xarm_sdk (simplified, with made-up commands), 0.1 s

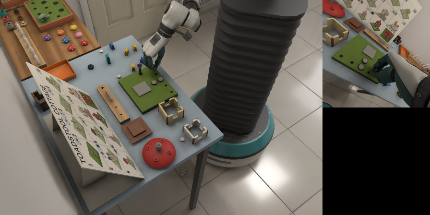R 329 -352 855, 0 0 -100, 76 -65 0, 0, tips 16 46 122, 24 53 124, 6 52 124, -10 42 58, -22 41 53. Base. Camera 1106 -76 1684, -57 -19 -80, -29 96 -2
arm.set_servo_cartesian([328.8, -351.6, 854.8, 179.9, 0.1, 49.8])
arm.set_gripper_position(0)
arm.move_thumb(15.6, 45.9, 122.3)
arm.move_index(23.7, 53.4, 124.3)
arm.move_middle(6.0, 51.9, 123.9)
arm.move_ring(-10.0, 42.4, 58.3)
arm.move_little(-21.5, 41.2, 52.8)
base.move(0.0, 0.0, 0.0)

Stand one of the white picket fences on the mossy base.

arm.set_servo_cartesian([336.2, -354.4, 856.1, 179.9, 0.1, 49.8])
arm.move_thumb(15.5, 42.7, 123.4)
arm.move_index(23.7, 54.6, 125.4)
arm.move_middle(6.0, 54.0, 124.9)
arm.move_ring(-10.1, 42.7, 57.3)
arm.move_little(-21.1, 40.6, 52.4)
